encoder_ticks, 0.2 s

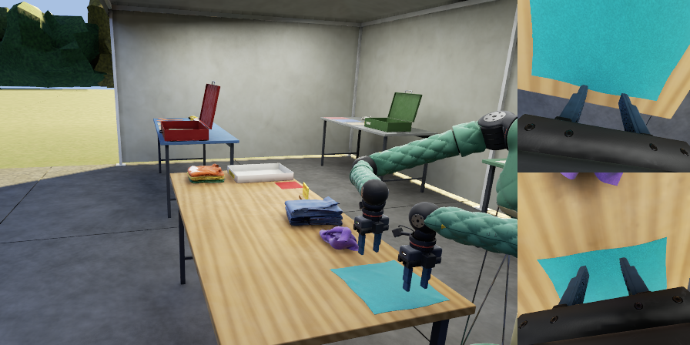R joints 60 38 -71 108 -112 97 151, 716 -115 66, -1 0 -100, -100 -6 1, 50. L joints 74 41 -89 109 75 -84 -21, 709 115 63, 0 0 -100, -100 0 0, 51. Torso joints 681. Base. Camera 1445 907 644, -29 -92 -25, -96 29 3
2733,2483,1240,3278,770,3148,3770,50,2891,2511,1032,3292,2898,1087,1813,51,681,0,0,2048

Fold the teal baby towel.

2722,2479,1225,3266,753,3122,3795,50,2876,2508,1026,3275,2884,1102,1805,51,680,0,0,2048
